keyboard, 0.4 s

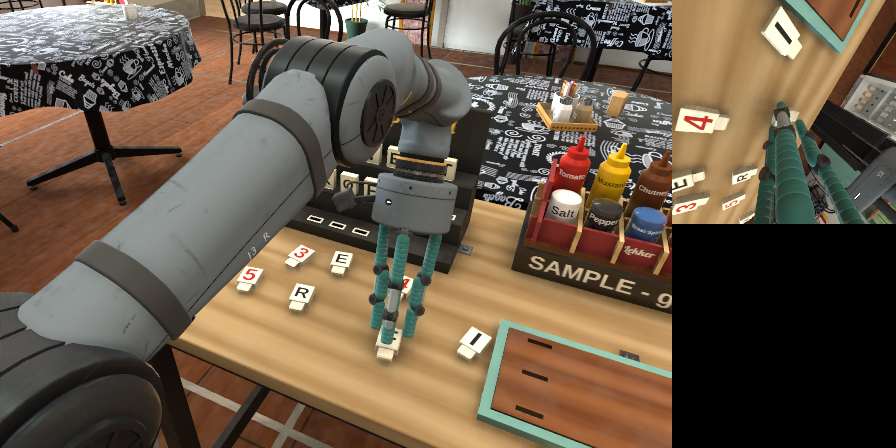R 77 479 436, -14 90 -42, 68 -22 -70, 35. Base. Camera 511, 0 58 81, 100 -1 0

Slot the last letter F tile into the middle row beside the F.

> a2 r44 w38 i21 e2 l8 x9
